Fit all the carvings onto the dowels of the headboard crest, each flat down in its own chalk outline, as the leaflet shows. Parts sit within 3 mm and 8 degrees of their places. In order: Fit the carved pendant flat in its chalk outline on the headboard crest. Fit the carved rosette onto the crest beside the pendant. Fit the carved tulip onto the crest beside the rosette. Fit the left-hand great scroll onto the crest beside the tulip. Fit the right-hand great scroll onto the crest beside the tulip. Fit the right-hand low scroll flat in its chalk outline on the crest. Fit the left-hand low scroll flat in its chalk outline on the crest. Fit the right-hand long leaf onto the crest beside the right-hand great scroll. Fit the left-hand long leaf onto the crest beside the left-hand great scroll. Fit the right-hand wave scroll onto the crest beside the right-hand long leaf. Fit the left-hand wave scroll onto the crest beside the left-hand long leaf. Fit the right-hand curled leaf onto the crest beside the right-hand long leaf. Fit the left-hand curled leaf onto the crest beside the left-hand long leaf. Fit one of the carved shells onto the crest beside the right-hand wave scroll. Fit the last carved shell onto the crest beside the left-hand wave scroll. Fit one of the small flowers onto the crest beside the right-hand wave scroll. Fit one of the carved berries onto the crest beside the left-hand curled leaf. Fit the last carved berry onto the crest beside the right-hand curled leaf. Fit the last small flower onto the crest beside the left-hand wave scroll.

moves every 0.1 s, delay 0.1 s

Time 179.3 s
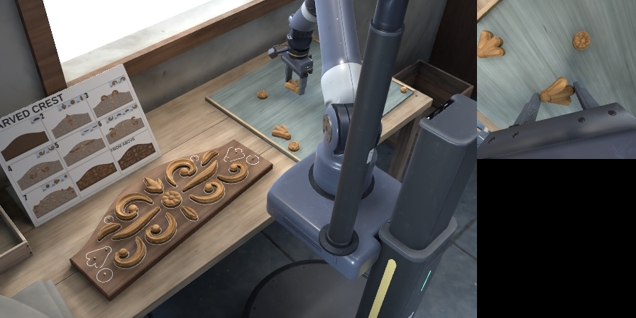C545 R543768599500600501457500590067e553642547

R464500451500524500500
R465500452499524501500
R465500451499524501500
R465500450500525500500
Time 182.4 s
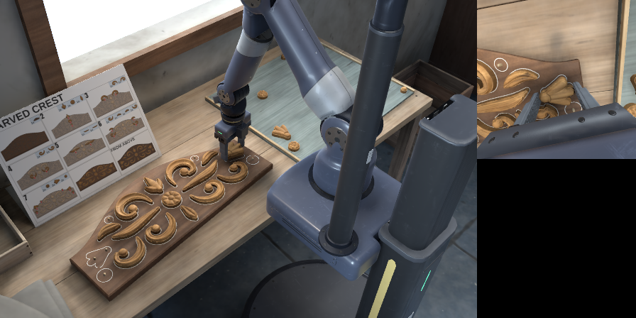C545 R497776534499600501562500578067e515636519

R501504500
R501504500
hold
R501499500
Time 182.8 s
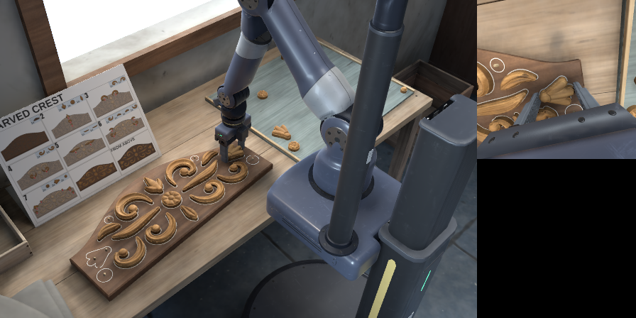C545 R497778534499600501562500578067e514637520

hold
hold
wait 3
R500500500500500500510
R500500500500500500505
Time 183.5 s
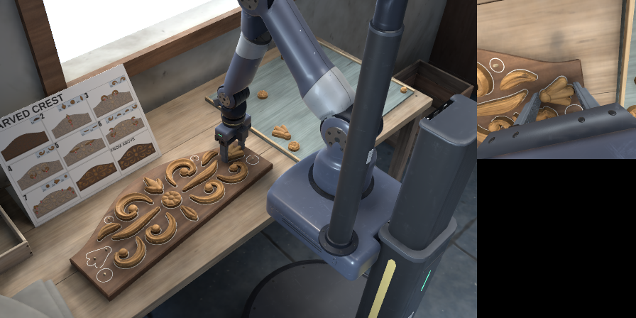C545 R497778534499600501562500578069e514637520

hold
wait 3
R501494500
R501488500
R502482500
